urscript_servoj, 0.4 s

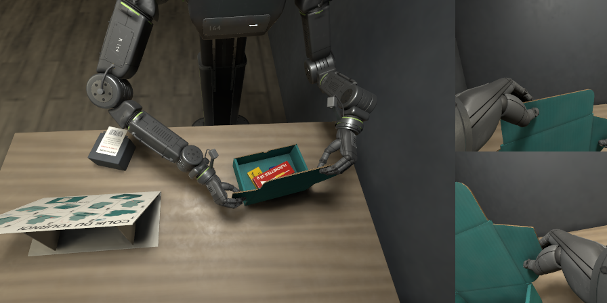R joints 43 38 -79 86 127 10 1, 566 -42 148, 17 89 -43, 98 -16 7, 0, tips 12 35 104, 17 45 105, 4 45 104, -10 44 102, -23 41 92. L joints 11 22 -2 115 46 -54 27, 557 160 295, 32 -67 -67, -93 -11 -34, 0, tips 14 -36 102, 17 -46 104, 7 -43 105, -11 -42 102, -23 -43 92. Torso joints 851. Base. Camera 718 -141 829, -41 11 -90, 16 99 4
servoj([0.7472, 0.6698, -1.3703, 1.4993, 2.2210, 0.1817, 0.0091]) # right
rq_move(255) # right
set_thumb([0.012, 0.035, 0.104]) # right
set_index([0.017, 0.045, 0.105]) # right
set_middle([0.004, 0.045, 0.104]) # right
set_ring([-0.010, 0.044, 0.102]) # right
set_little([-0.023, 0.041, 0.092]) # right
servoj([0.1949, 0.3772, -0.0407, 2.0040, 0.7978, -0.9504, 0.4725]) # left
rq_move(255) # left
set_thumb([0.014, -0.036, 0.102]) # left
set_index([0.017, -0.046, 0.104]) # left
set_middle([0.007, -0.043, 0.105]) # left
set_ring([-0.011, -0.042, 0.102]) # left
set_little([-0.023, -0.043, 0.092]) # left
set_torso([0.851])
set_base([0.000, 0.000, 0.0000])

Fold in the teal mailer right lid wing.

servoj([0.7974, 0.6367, -1.5663, 1.6764, 2.5175, 0.7520, -0.1359]) # right
rq_move(254) # right
set_thumb([0.017, 0.066, 0.087]) # right
set_index([0.017, 0.028, 0.097]) # right
set_middle([0.003, 0.038, 0.101]) # right
set_ring([-0.009, 0.038, 0.100]) # right
set_little([-0.023, 0.042, 0.092]) # right
servoj([0.1941, 0.3745, -0.0434, 2.0041, 0.7944, -0.9499, 0.4734]) # left
set_thumb([0.015, -0.059, 0.090]) # left
set_index([0.017, -0.034, 0.098]) # left
set_middle([0.005, -0.031, 0.098]) # left
set_ring([-0.010, -0.037, 0.100]) # left
